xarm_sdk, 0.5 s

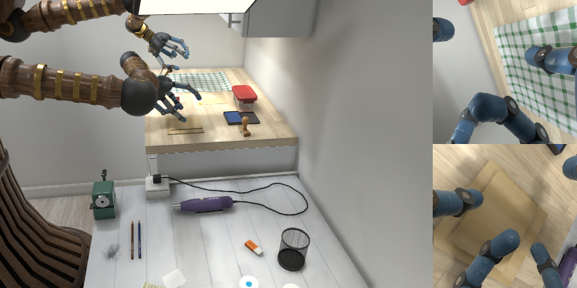R 680 160 969, 66 -1 -75, -2 -100 0, 93, tips 0 -47 178, 94 0 179, 0 65 182, 7 0 144. L 721 564 1064, 79 -19 -58, -59 -47 -66, 70, tips 0 45 179, 85 0 179, 0 -45 179, 23 0 117. Camera 568 -1139 1582, 18 84 -51, 98 -18 4
right.set_servo_cartesian([679.6, 159.8, 969.3, 179.8, -41.2, -0.8])
right.set_gripper_position(403)
right.move_thumb(0.0, -47.4, 178.3)
right.move_index(94.0, 0.0, 179.1)
right.move_middle(0.2, 64.9, 182.0)
right.move_ring(6.6, 0.0, 144.1)
left.set_servo_cartesian([721.3, 564.1, 1064.3, -131.3, -29.1, -80.6])
left.set_gripper_position(306)
left.move_thumb(0.0, 45.1, 178.7)
left.move_index(85.3, 0.2, 178.9)
left.move_middle(-0.3, -44.8, 178.6)
left.move_ring(23.2, 0.0, 117.2)

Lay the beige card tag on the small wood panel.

right.set_servo_cartesian([679.5, 72.2, 1010.6, 179.8, -41.1, -0.9])
right.set_gripper_position(594)
right.move_thumb(0.0, -78.1, 178.8)
right.move_index(110.0, 0.0, 179.1)
right.move_middle(0.3, 78.3, 179.0)
right.move_ring(-77.0, 0.0, 178.5)
left.set_servo_cartesian([757.6, 518.1, 1052.8, -138.9, -40.6, -62.5])
left.set_gripper_position(305)
left.move_thumb(0.0, 45.0, 178.7)
left.move_index(85.0, 0.2, 179.0)
left.move_middle(-0.3, -44.5, 178.5)
left.move_ring(26.2, 0.0, 113.2)
